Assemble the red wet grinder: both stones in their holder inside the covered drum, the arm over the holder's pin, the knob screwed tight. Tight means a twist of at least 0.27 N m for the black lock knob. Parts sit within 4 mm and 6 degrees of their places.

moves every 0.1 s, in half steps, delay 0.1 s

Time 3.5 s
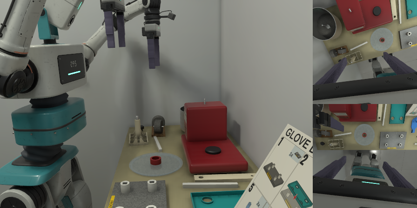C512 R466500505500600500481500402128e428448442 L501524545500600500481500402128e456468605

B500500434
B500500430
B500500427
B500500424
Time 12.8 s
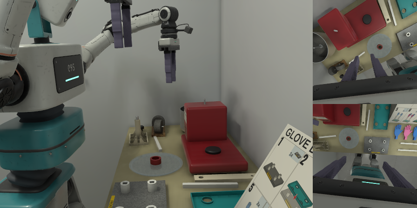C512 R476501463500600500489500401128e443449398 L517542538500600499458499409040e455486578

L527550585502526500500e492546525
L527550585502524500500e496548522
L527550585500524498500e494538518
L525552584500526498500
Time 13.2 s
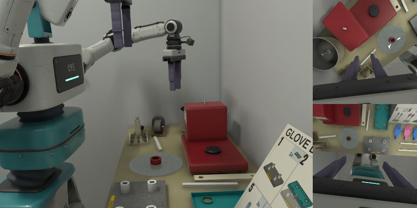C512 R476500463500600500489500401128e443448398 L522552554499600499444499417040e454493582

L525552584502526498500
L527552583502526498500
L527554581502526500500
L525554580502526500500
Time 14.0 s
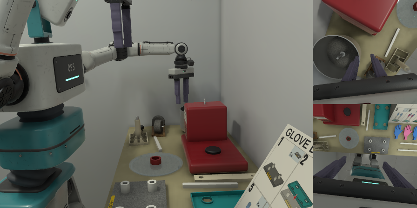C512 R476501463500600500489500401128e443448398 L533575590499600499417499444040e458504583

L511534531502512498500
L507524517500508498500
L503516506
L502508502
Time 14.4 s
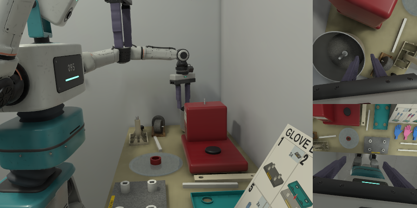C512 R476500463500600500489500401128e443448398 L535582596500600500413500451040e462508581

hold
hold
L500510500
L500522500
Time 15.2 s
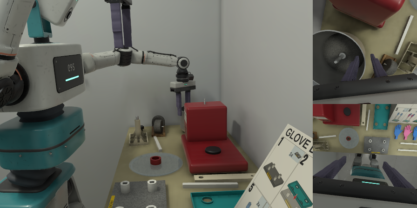C512 R476501463500600500489500401128e443448398 L535595596500600500413500451040e463513580

L500564500
L502560500e515520491
L502546500e515512491
L500532500
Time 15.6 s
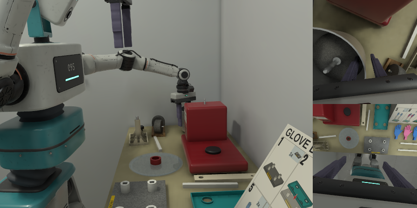C512 R476500463500600500489500401128e443448398 L535608596500600500413500451040e466517578

L500520500
L500512500500498500460
L500506500
hold
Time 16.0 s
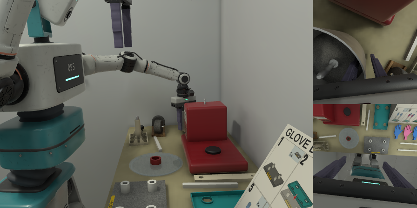C512 R476500463500600500489500401128e443448398 L535611596500600500413500450040e467518578

L500500500500502500500
hold
hold
hold
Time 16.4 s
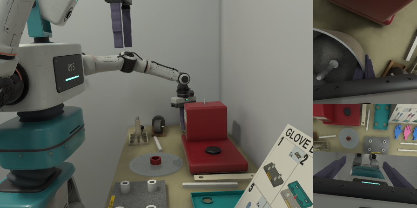C512 R476500463500600500489500401128e443448398 L535611596500600500413500451003e467518578

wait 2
L500494500
L500486500
L500468500
L502448500502498498500
L510422501
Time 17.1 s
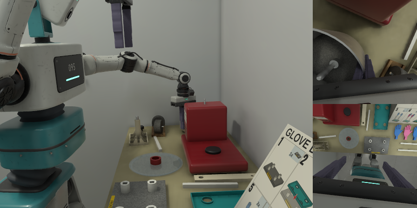C512 R477501464500600500489500401128e443448398 L534610596497600498413496451003e467518578

L510394499
L508386497
L506392495e475458514
L505396490e479460510
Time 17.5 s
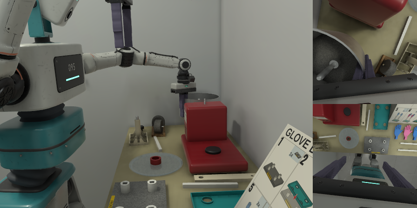C512 R476500464500600500489500401128e443448398 L534591595497600499413496450003e464511580

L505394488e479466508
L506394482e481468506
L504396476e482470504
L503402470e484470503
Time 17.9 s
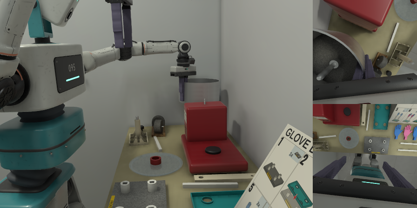C512 R476501464500600500489500401128e443448398 L534570592497600498413496450003e463503580

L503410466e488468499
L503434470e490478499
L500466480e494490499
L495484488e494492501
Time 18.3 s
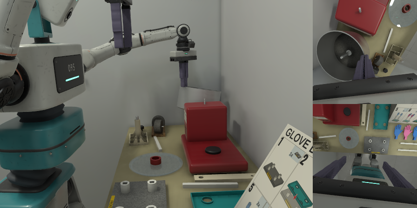C512 R477501463500600500489500401128e443448398 L535551585500600500413500451000e462497579

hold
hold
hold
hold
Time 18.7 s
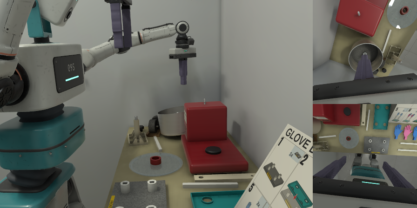C512 R476501463500600500489500401128e443448398 L535550584500600500413500451000e461496579

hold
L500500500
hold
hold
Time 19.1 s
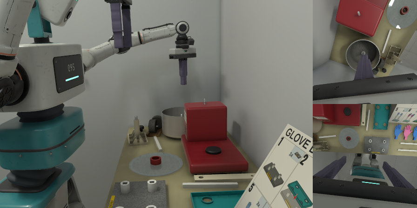C512 R476501463500600500489500401128e443448398 L535550584500600500413500451000e461496579

L499508506500500500540
L499518514
L496530524
L496540528
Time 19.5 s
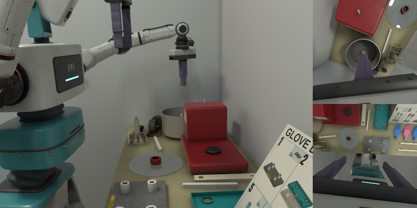C512 R476501463500600500489500401128e443448398 L534552586500600500413500451000e461497579

L496544528
L496542526
L496542524
L498544522
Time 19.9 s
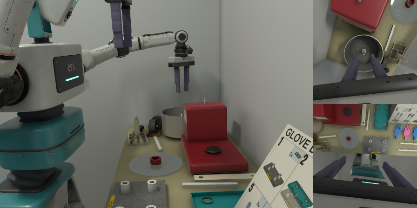C512 R476501463500600500489500401128e443448398 L533562592500600500413500451040e459502581

L498544518
L499542514
L497540512
L497540510
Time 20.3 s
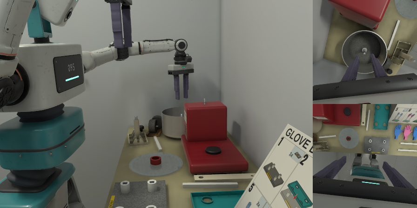C512 R476501463500600500489500401128e443448398 L533572596500600500413500451040e459506582

L499540508e500504500
L499540506
L502530502
L500520502
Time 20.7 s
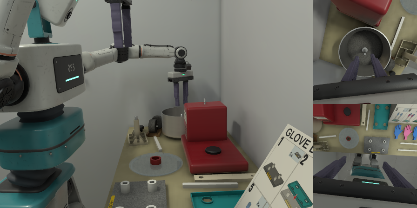C512 R476501463500600500489500401128e443449398 L533580598500600500413500451040e459507582

L500508500
hold
L500500500
hold
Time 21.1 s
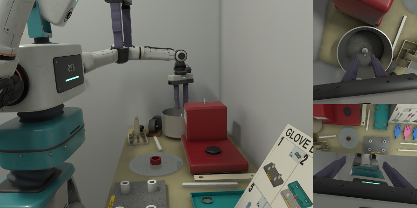C512 R476500463500600500489500401128e443449398 L533583598500600500413500451040e459508582

L500502500
L500512500
L500524500
L500542500
L500558500
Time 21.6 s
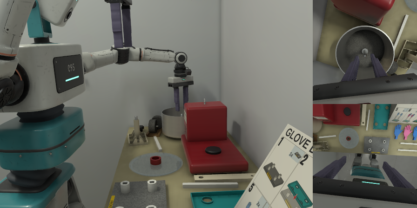C512 R476500463500600500489500401128e443449398 L533587598500600500413500451040e460509582

L500564500
L500562500
L500550500
L502536498
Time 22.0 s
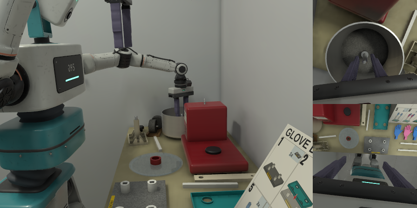C512 R476501463500600500489500401128e443449398 L532600598500600500413500451040e462513582

L502522500
L500512500500500498460
L500506500
L500502502500500500500
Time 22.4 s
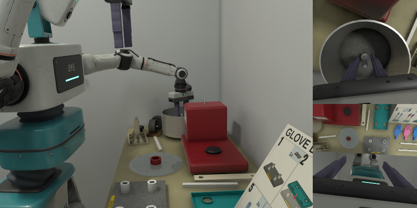C512 R476500463500600500489500401128e443449398 L533605598501600500413501451036e462516581

L500500500
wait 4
L500498500
L500494500
L500488500
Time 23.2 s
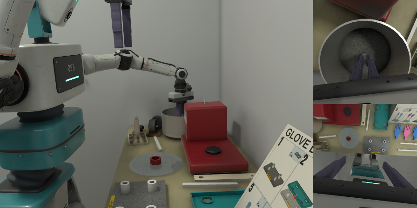C512 R476501463500600500489500401128e443449398 L533605598500600500413500451014e462516581

L500480500
L502468498e500484500
L502460496
L500452496
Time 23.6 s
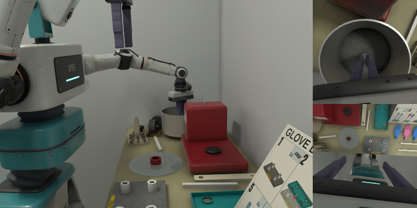C512 R476500464500600500489500401128e443448398 L533602598500600500413500451014e462514581

L500456500
L502466498
L500478500
hold
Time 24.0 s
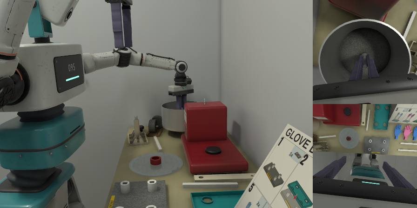C512 R476501464500600500489500401128e443448398 L533596598500600500413500451014e461512582

hold
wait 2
L498488498
hold
L498488498
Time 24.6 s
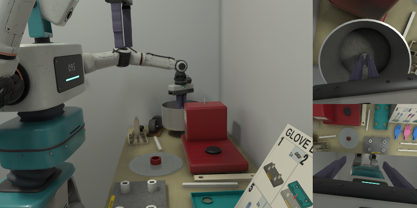C512 R476501464500600500489500401128e443448398 L533595598500600500413500451014e460512582

hold
hold
L500482498
L500472498
L500452498
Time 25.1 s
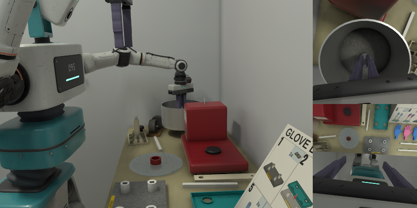C512 R476501464500600500489500401128e443448398 L533594598500600500413500451014e460511582

L498430498
L500400498
L498378498e496462498
L500366498e499458492
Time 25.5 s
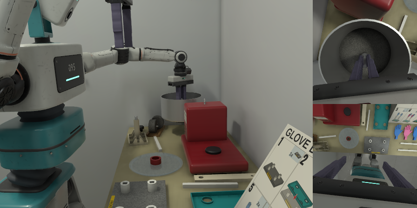C512 R476501464500600500489500401128e443448398 L532578598500600500413500451014e459506582

L500366496e505458486
L500376496e512456481
L501388494e514458477
L501402488e516462475
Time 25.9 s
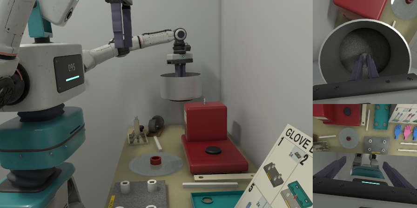C512 R476501464500600500489500401128e443448398 L532551598500600500413500451014e461497579

L504416480e516462473
L507428470
L507436462
L508448453
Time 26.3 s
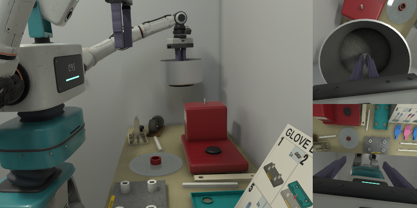C512 R476501464500600500489500401128e443448398 L533536594500600500413500451014e464491575

L509458447
L509470437
L512480427
L516490411e507490487
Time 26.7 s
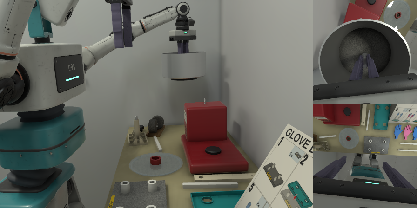C512 R476501464500600500489500401128e443448398 L536529582500600500413500451014e466488571

L519500395e511490483
L522504383e518490473
L523506375e529492464
L523506373e534490457
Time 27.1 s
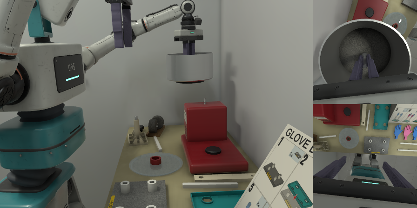C512 R476501464500600500489500401128e443448398 L540530560500600500413500450014e469486568

L523508373e536490451
L523506373e539490441
L522506377e540492435
L521506393e533496439
